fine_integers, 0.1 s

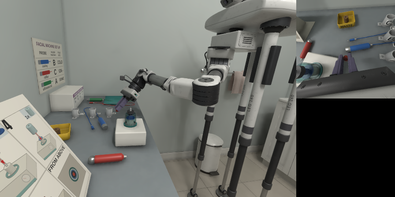R 778 -13 113, 65 22 -73, 33 -94 0, 15. Base. Camera 791 715 367, -22 -94 -26, -98 21 5
77825,-1276,11276,-27757,-4697,-10957,1461,0,0,0

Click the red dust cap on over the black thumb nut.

76093,2304,14977,-27709,-4813,-10939,0,0,5,-1
